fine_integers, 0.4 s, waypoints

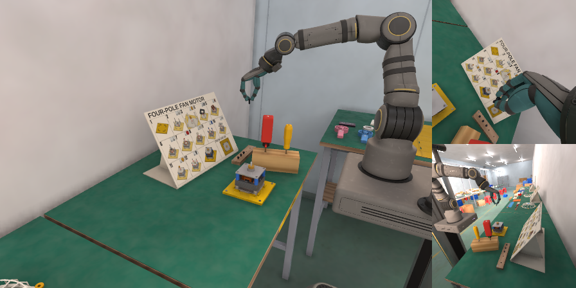R 525 -11 319, 1 -4 -100, 98 18 0, 4, tips 12 30 104, 20 48 106, 6 45 105. Base. Camera 139 938 577, 44 -80 -40, -87 -49 1
52488,-1137,31874,19936,23844,-388,436,1235,2974,10414,2015,4803,10564,560,4538,10513,0,0,0

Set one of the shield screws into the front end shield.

50197,4312,23414,21107,22890,-462,0,1269,3207,10348,1982,4651,10521,538,4430,10454,-7,-12,1
